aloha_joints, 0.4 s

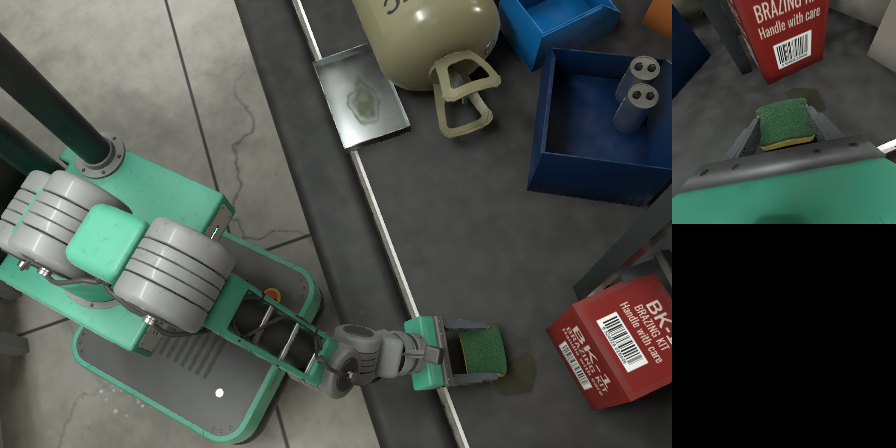R joints -1 46 21 92 -28 -25 -34, 666 161 24, 67 44 -60, 55 -83 0, 74. Torso joints 399. Camera 630 -42 1120, -26 26 -93, 88 45 -12
[-0.020, 0.796, 0.372, 1.613, -0.495, -0.438, -0.587, 0.68, 0.399]

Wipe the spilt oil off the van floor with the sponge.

[-0.045, 0.892, 0.318, 1.466, -0.452, -0.349, -0.512, 0.65, 0.399]
